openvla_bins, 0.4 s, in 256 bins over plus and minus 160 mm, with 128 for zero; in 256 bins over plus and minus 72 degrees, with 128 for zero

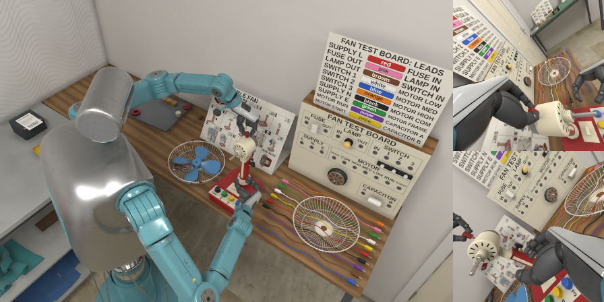R 65 116 1424, -39 -66 64, 87 -3 49, 37, tips 14 21 124, 21 73 125, 4 72 126. L 81 -69 1404, -1 69 72, -99 -12 10, 2, tips 16 -34 124, 16 -57 125, 7 -45 63. Base. Camera 1281, 2 -70 -71

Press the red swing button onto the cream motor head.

128 128 128 128 128 128 99 128 128 128 128 128 128 128 128 128 128 129 129 128 128 128 0 128 128 128 128 128 128 128 128 128 128 128 128
